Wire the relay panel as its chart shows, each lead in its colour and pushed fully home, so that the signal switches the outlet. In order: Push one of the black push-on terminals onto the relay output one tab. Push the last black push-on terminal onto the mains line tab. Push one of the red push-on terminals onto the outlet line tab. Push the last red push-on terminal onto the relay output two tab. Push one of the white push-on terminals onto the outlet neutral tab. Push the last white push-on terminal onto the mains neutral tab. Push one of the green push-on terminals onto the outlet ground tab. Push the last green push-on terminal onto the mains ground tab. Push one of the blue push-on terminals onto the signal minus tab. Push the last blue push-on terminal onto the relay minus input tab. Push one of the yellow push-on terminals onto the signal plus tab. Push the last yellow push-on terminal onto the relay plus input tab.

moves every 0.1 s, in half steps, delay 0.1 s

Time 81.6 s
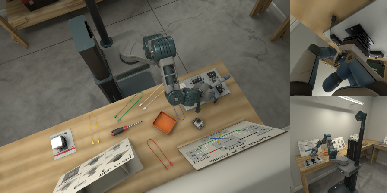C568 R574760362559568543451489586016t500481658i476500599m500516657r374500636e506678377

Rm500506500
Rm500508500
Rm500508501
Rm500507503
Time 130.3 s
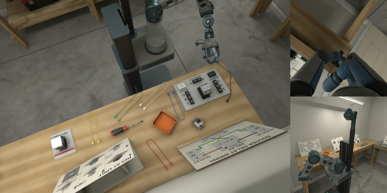C568 R592793428511560420599498512000t500494658i476500599m500512658r374500636e555697494

hold
Rt500491499
Rt500489500m500507501
Rt500494500m500503500
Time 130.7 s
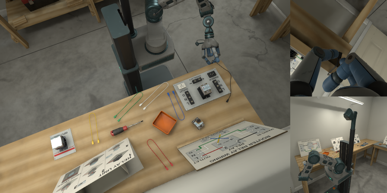C568 R592793428511560420599498512013t500486658i476500599m500518657r374500636e555697494

Rm500501500
hold
hold
hold
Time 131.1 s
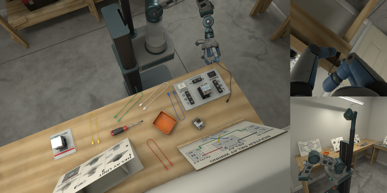C568 R592793428511560420599498512022t500480658i476500599m500520658r374500636e555697494

hold
hold
hold
hold
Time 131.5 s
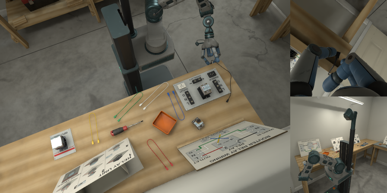C568 R592793428511560420599498512021t500480658i476500599m500520658r374500636e555697494

hold
R500500500498496501500
R500500500497492502500
R499500498495484504500
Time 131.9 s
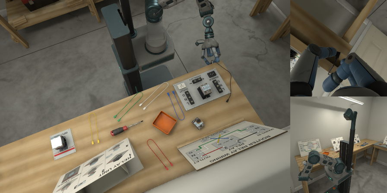C568 R592793428512559420599498513021t500480658i476500599m500520658r374500636e555697494

R496498498494478505500
R496498498491476505500
R496500498488474504500
R497500500487474506500
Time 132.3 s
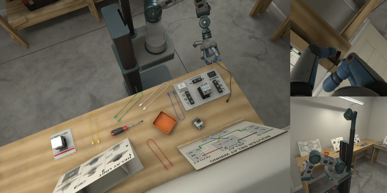C568 R591793428521556420596502527021t500480658i476500599m500520658r374500636e553697495

R496500501487474506500e488514502
R497500500485476507500
R496500498484476505500
R497502500482476507500
